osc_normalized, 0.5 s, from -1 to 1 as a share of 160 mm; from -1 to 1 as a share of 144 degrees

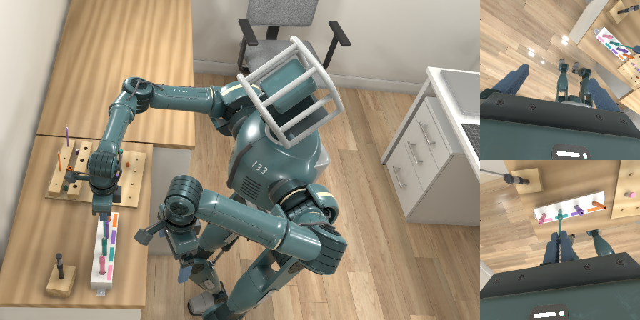R 512 -37 240, -1 1 -100, -35 -94 0, 4. L 440 254 450, 0 0 -100, 0 -100 0, 110. Base. Camera 734 791 1428, -41 -55 -72, -89 42 19

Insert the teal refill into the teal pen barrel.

[-0.001, -0.006, -0.243, 0.000, 0.000, 0.000, 0.99, 0.000, 0.000, 0.000, 0.000, 0.000, 0.000, -1.00, 0.000, 0.000, 0.000]
